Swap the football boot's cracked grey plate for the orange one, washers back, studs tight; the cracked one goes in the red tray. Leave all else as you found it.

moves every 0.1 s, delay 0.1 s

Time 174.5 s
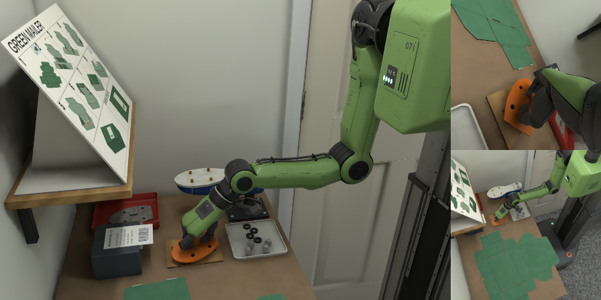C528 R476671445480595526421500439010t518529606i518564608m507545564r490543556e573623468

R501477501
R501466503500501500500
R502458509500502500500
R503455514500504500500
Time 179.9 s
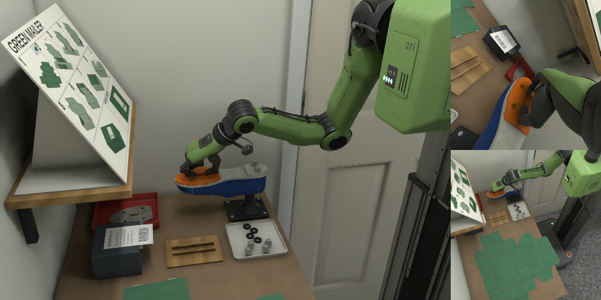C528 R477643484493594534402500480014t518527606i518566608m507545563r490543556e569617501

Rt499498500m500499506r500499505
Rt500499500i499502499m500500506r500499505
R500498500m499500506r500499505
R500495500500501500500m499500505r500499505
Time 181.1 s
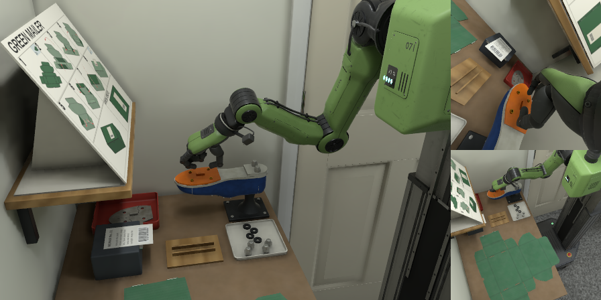C528 R480635479497597526401500490018t517523607i517570607m506544574r490540566e566618498

R507497486491508499500
R507498486493504500500
R506499489496501500500
hold
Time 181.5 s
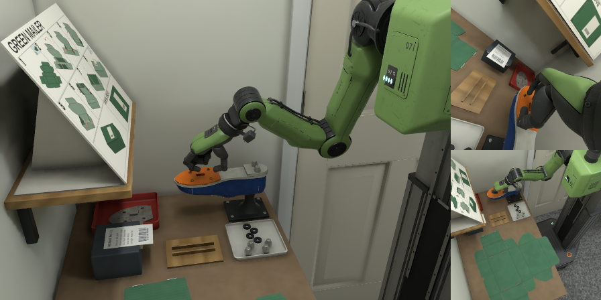C528 R483634472500599514400500499018t517523607i517570607m506544574r490540566e567619494

hold
hold
hold
B499500501
B491500504
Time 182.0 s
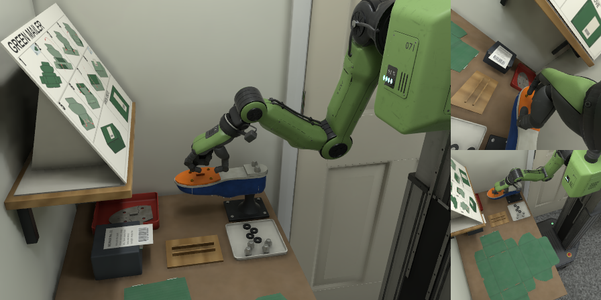C528 R483634472500599514400500499018t517523607i517570607m506544574r490540566e567619493

B476500510
B461499517
B451499523
B448499523
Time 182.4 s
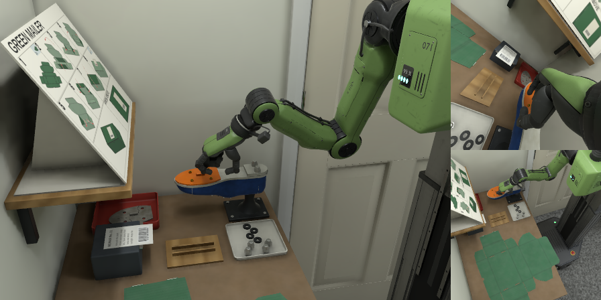C528 R493634470500599514400500495018t517523607i517570607m506544574r490540566e574619494

B453499521
B464499517
B479500509
hold
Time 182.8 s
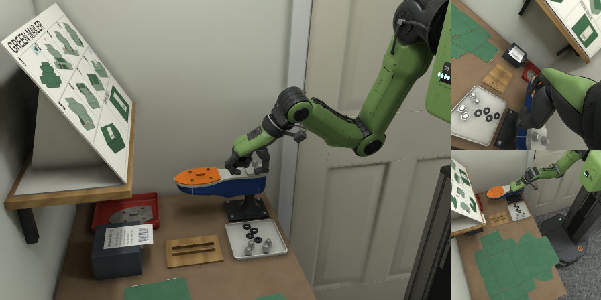C528 R510634468498599513401500490018t517523607i517570607m506544574r490540566e590619497

hold
hold
hold
hold
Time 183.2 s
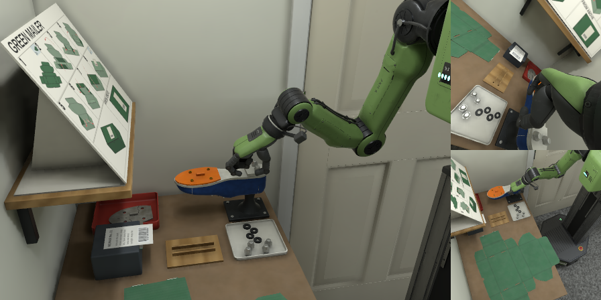C528 R509634468499599514401500490018t517523607i517570607m506544574r490540566e591619498

hold
hold
hold
R500508500500499500500
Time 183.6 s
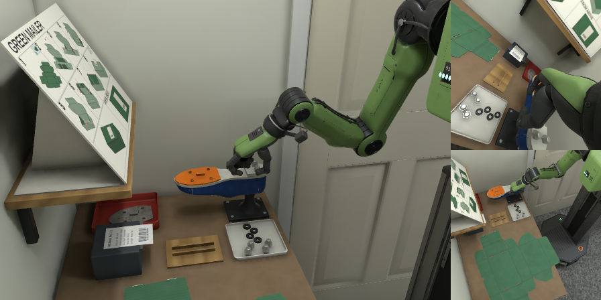C528 R510634468499599514401500490018t517523607i517570607m506544574r490540566e591619498

R500518501
R500532501499499500500
R499544501498498500500
R499551501498498500500
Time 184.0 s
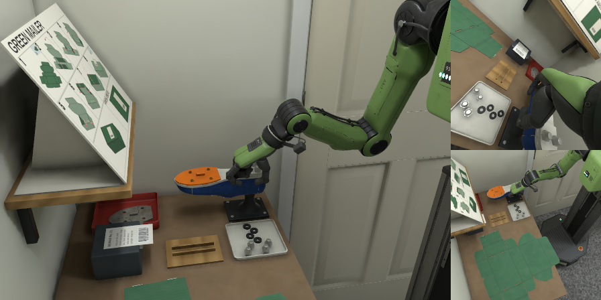C528 R510644469499599513401500488018t517523607i517570607m506544574r490540566e595620498

R499551502498499500500
R500545502498499500500
R500537501499498500500
R500527501
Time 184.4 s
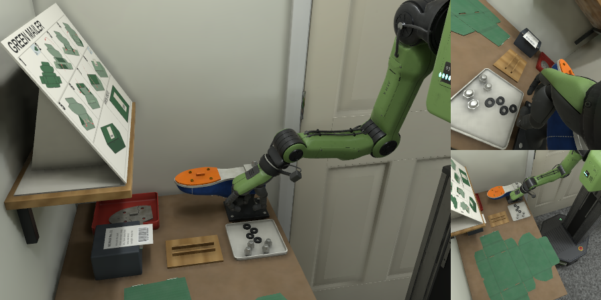C528 R509664469499599510401500486018t517523607i517570607m506544574r490540566e601621498

R500517500
R500507500
hold
hold
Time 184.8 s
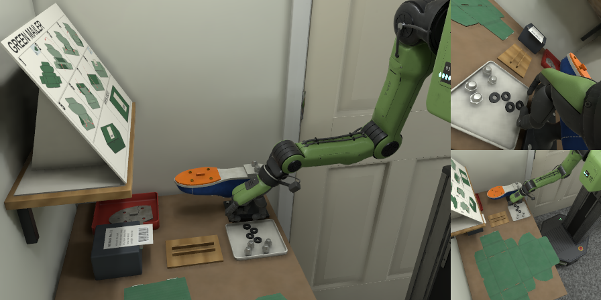C528 R509671470499600510401500485018t517523607i517570607m506544574r490540566e602621497

R500500500
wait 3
R501505499500499501500
R501510499500498501500
R501513499500498500500
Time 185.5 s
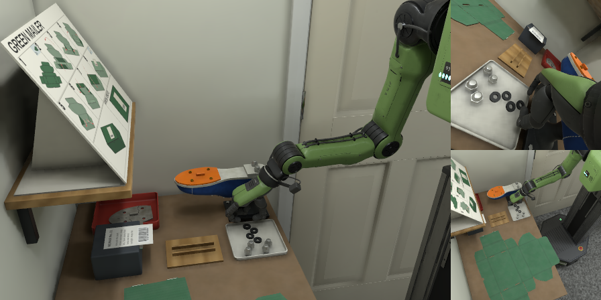C528 R509672469498600510401500484018t517523607i517570607m506544574r490540566e602621497

R500512499500498500500
R500509500
R500506500
hold
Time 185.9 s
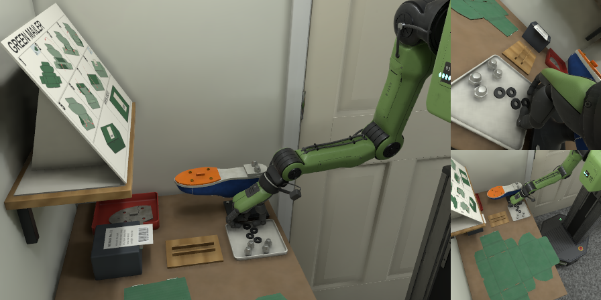C528 R509677469498599510402500482018t517523607i517570607m506544574r490540566e603621496

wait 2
Rt500505500i500496501
hold
Ri500495500
Ri501495500
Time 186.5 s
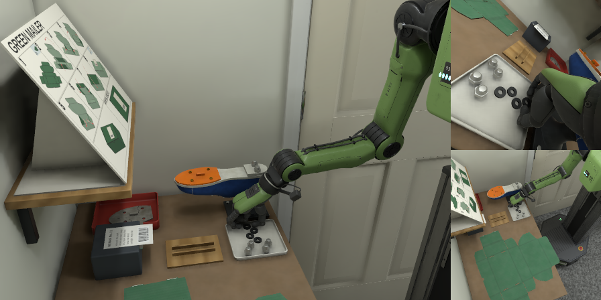C528 R509677469498599510402500482014t517527607i517567608m506544574r490540566e603621496

Rt500501500i500495500
Rt500502500i500495500
Rt500503500i500495500
Rt500501500i500498500
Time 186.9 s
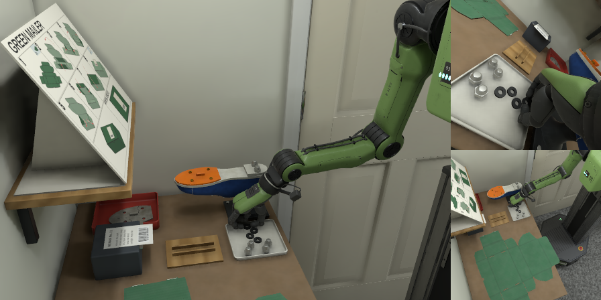C528 R509677469498599510402500482008t517529607i518562608m506544574r490540566e603621496

Rt501501499i501498499m500500499r500500499
Rt501503498i501497498m500500497r500500497
R500500500
R500498500t500504498i500495498m500500497r500500497
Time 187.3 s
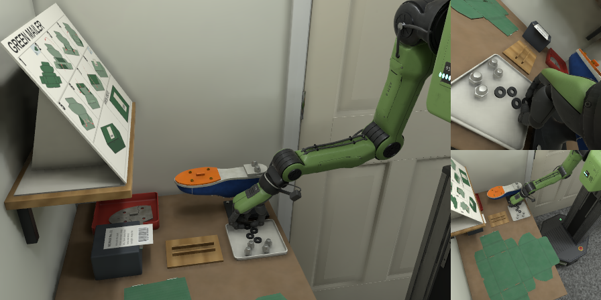C528 R510677469498599510402500482008t517530607i518561608m506544573r490540565e603621496

R500495500500500500500m500500497r500500497
R500492500m500500497r500500497
R500488500500501500500
R500484500m500500497r500501497
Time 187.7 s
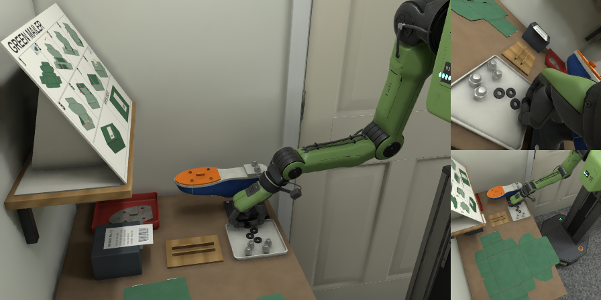C528 R510675469498599510402500482007t518530607i518561608m506544569r490541561e603621496

R498475499500502500500
R494463497501502500500
R488456494m500501498r500501499
R483454491503499500500
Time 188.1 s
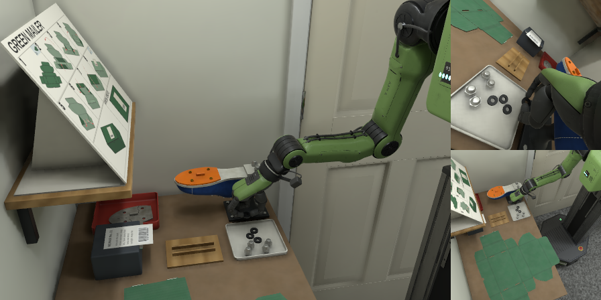C528 R509664469498599510401499484007t518531607i518561608m507544566r490541558e601621497

R479455489504496500500
R477455487505494500500
R474458492505495501500
R470463502505498501500
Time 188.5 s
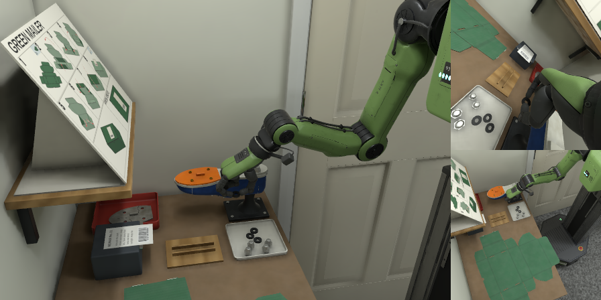C528 R500645464497599515402500480008t518531607i518561608m506545565r490542557e588620492

R466473515506502501500
R464485527505506501500
R464494534504509501500
R464497537503510501500
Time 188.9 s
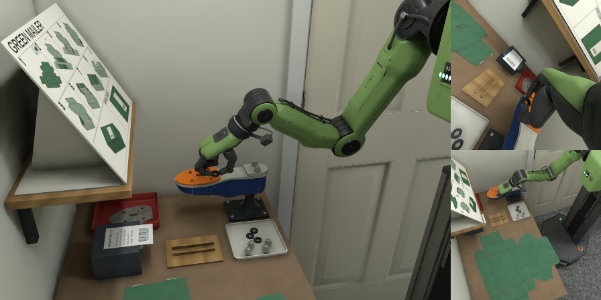C528 R486633470496597523402500482008t518531607i518562608m506545565r490542557e573615491

R467498535502510501500
R472501530501509500500
R481505521501506500500
R491509511
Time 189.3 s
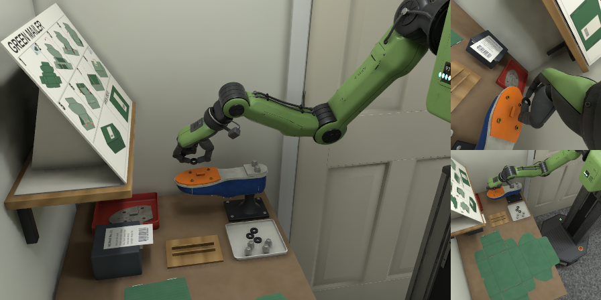C528 R472633484499596527400500496008t518531607i518562608m506545565r490542557e562609496

R498508504
R501504501500500501500
hold
hold
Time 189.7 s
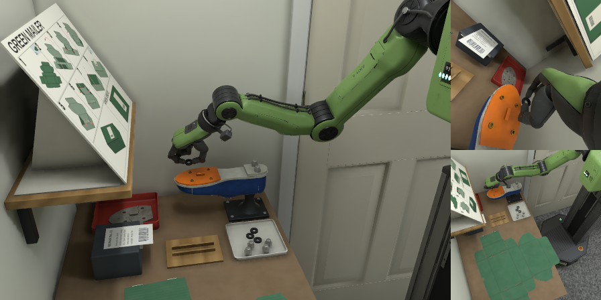C528 R470635487500596527400500498008t518531607i518562608m506545565r490542557e561608497

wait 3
R500500500
hold
hold
R501507499500499500500
R502513499500498499500
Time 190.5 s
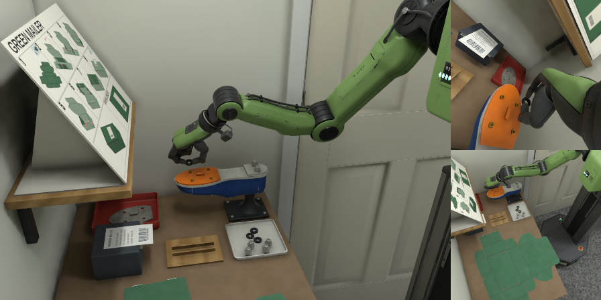C528 R469636487499596527400500498008t518531607i518562608m506545565r490542557e561608497

R502514499
R500510500500499500500
R500508500
R500505500500499500500
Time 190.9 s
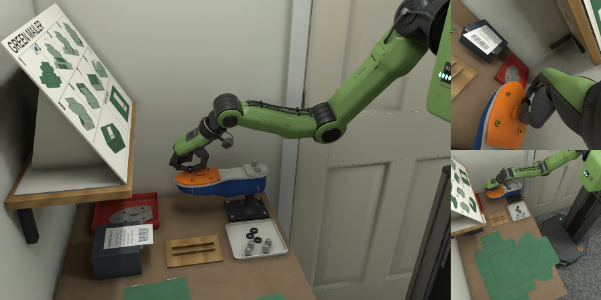C528 R470641487499596527400500496008t518531607i518562608m506545565r490542557e563609497

R500503500
R500503500
R500503500
R500502500
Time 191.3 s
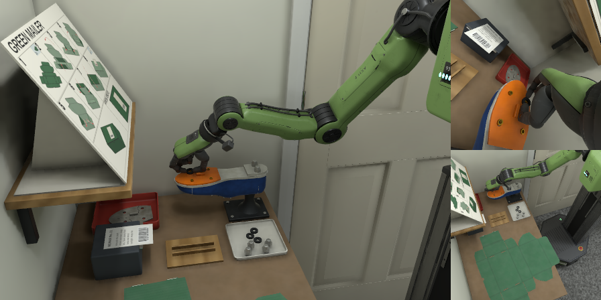C528 R470643487499596527400500496008t518531607i518562608m506545565r490542557e563610497

R501502500
hold
R500501500
hold
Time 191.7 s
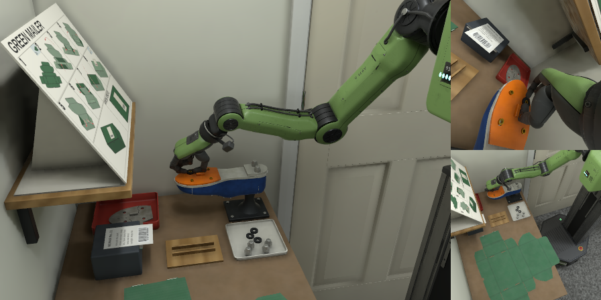C528 R470643487499596527400500496008t518531607i518562608m506545565r490542557e564610497

hold
Rt500501499i501497499
Rt501500500i500499500
Rt500498500i500502500
Rt500497500i500503500
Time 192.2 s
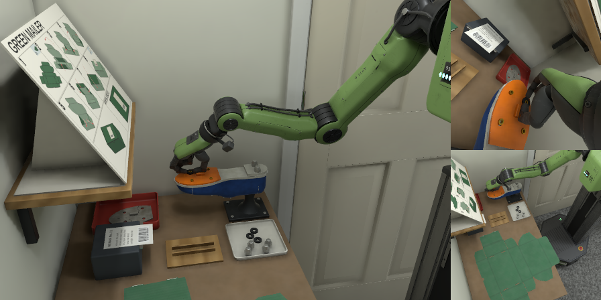C528 R470643487499596527400500496008t518530607i518561608m506545565r490542557e564610497

Rt499496500i499505500
Rt499493500i499509500m500499502r500499502
Rt499493500i498509500m500499505r500499505
Rt500497500i499507500m500499507r500498506
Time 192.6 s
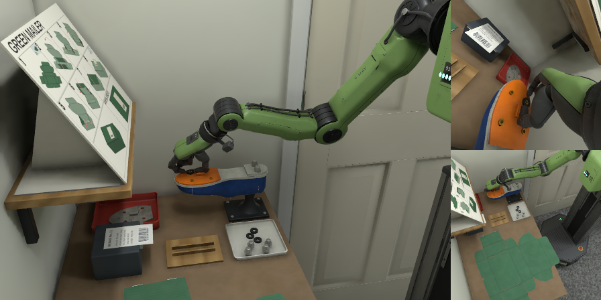C528 R470643487499596527400500496017t517524607i517568607m507544566r490542559e564610497

Rt500501499m500500506r500499505
Rt500501499i500501500m500500505r500499504
Rt500503499i500497499m500500501r500500501
Rt500502500m500500498r500501498
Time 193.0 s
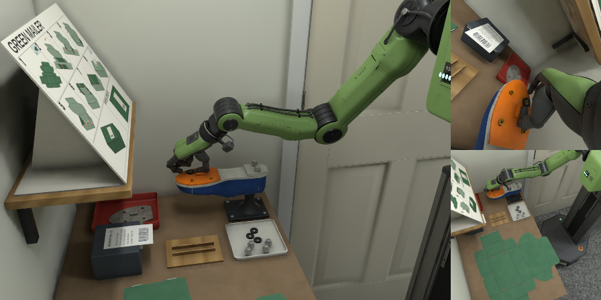C528 R470643487499596527400500496020t517523606i517573607m506544573r490540565e564610497

Ri500497500m500500497r500500497
Rt500501500i500498500m500500497r500500497
R500498500t500499500i500500501m500500503r500500503
R500494500r500500504
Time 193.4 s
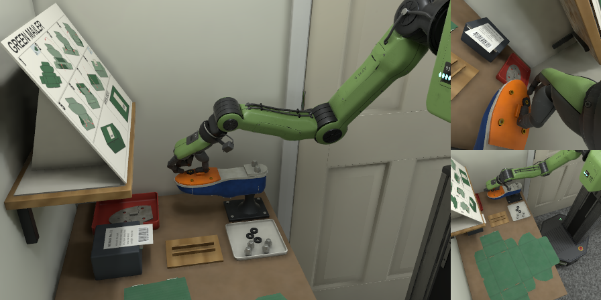C528 R470643487499596527400500496016t517525606i517569607m507544570r490540562e564610497

R500488500500501500500
R500483500500502500500
R501481499500502500500
R502481498500502500500
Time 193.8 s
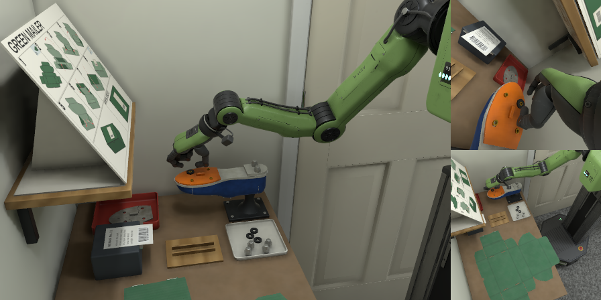C528 R470638487500596527400500498018t517524606i517570608m506544574r490540566e562609497

R510484490499500500500
R523491478498496500500
R533497469497493500500
R537500466496493499500
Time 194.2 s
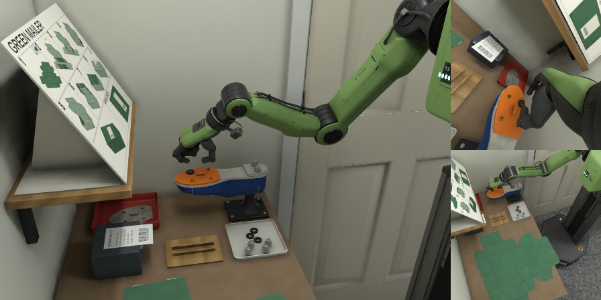C528 R477632481499597525400500495018t517524606i517570608m506544574r490540566e564610496

R538503465495493499500
R538506466494493499500
R538514472493495498500
R537524482493499498500
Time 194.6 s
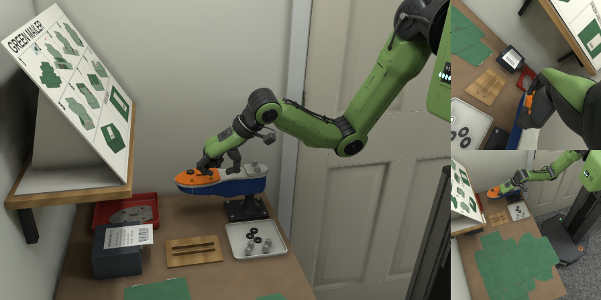C528 R493634467497598517401500484018t517524606i517570608m506544574r490540566e576617492

R535534492494501499500
R532539500494502499500
R529542504495502499500
R526544505496501499500
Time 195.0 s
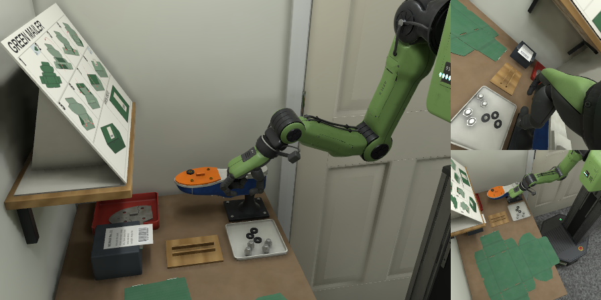C528 R508649464499600509401500486018t517524606i517570608m506544574r490540566e594621493

R520543503
R511538501499498500500
R505530500500497500500
R501521500
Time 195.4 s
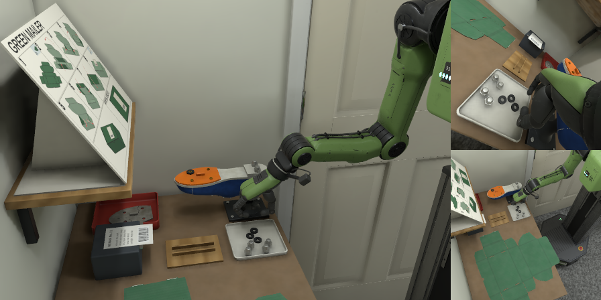C528 R515666465499600506401500485018t517524606i517570608m506544574r490540566e606621496

R500512500
R500505500
hold
hold
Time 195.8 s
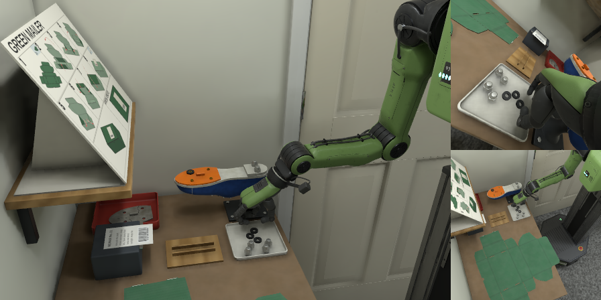C528 R515671465500600506401501484018t517524606i517570608m506544574r490540566e607621495

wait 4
R499505499500499501500
R498511499
R499513499500499500500
R499512499500499500500
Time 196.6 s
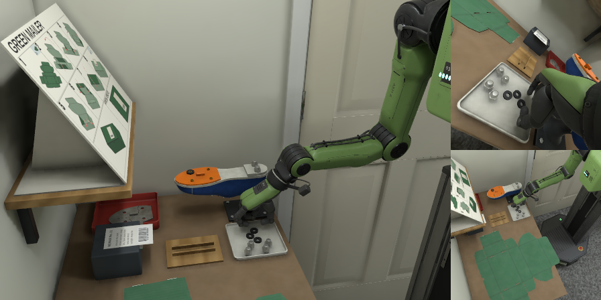C528 R514673465499600506401500483018t517524606i517570608m506544574r490540566e607621495

R500510499
R500506499
R500503500
hold
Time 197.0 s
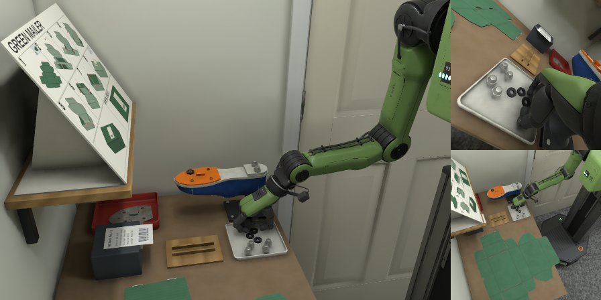C528 R514677465499600506402500482018t517524606i517570608m506544574r490540566e607622494

R500500500
hold
Rt500504500i500496500
Ri500495500
Rt501504500
Ri501495500
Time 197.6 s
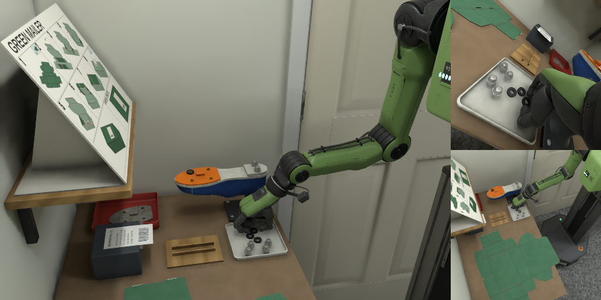C528 R514677465499600506402500482013t517527606i517567607m507544574r490540566e607622494

Rt500502500i500495500
Rt500502500i501495500
Rt500503500i501495500
Rt500499500i500499500
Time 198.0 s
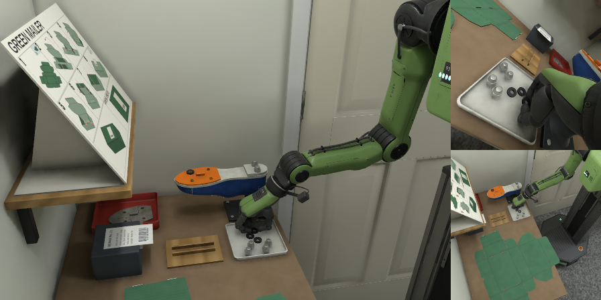C528 R514677465499600506402500482008t517529606i518561608m507544574r490540566e607622494

Rt500502499i500498499m500500498r500500498
Rt500503498i500497498m500500497r500500497
Rt501505498i501496498m500500497r500500497
R500499500m500500497r500500497
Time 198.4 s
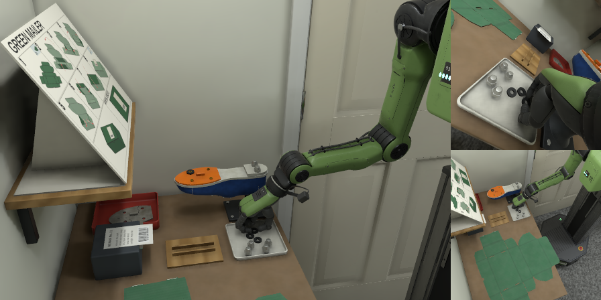C528 R514677465499600506402500482008t517530606i518561608m507544572r490540564e607622494

R500496500m500500497r500500497
R500493500t500503498m500500497r500500497
R500491500
R500487500500501500500m500500497r500501498
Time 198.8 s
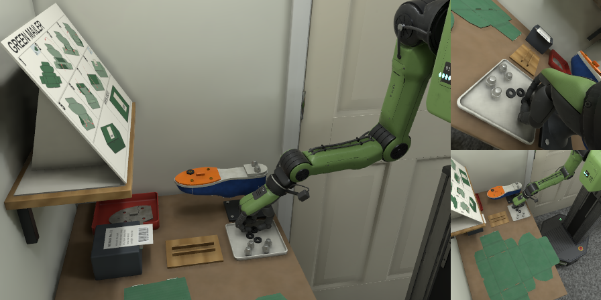C528 R514676465499600506402500482007t518531607i518561608m507544569r490540561e607622494

R499481500
R497470499500502500500
R494460499501502500500m500501498r500501498
R489454498502501500500
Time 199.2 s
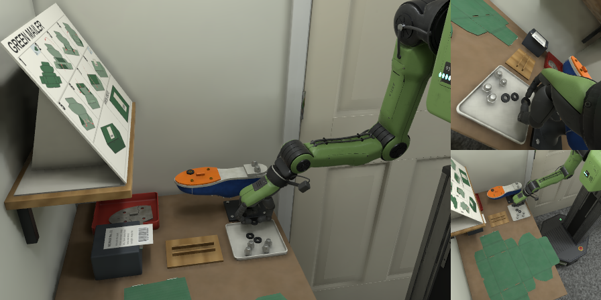C528 R514667465499600506401500484007t518531607i518561608m507544566r490541559e606621495

R485453497503501500500
R482453496503500500500
R480455497504499500500
R476460504504502500500
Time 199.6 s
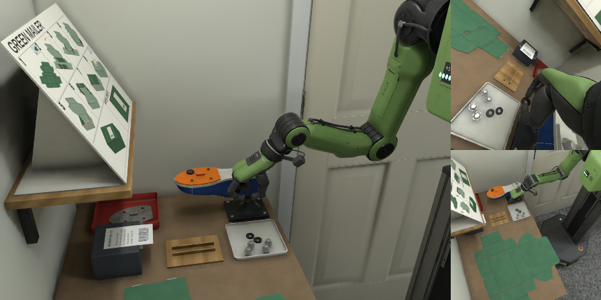C528 R508647464498600509401500485007t518531607i518561608m507545564r490542557e596621494

R470467513504505500500
R466479523503509500500
R465490529502512500500
R469498528501512500500
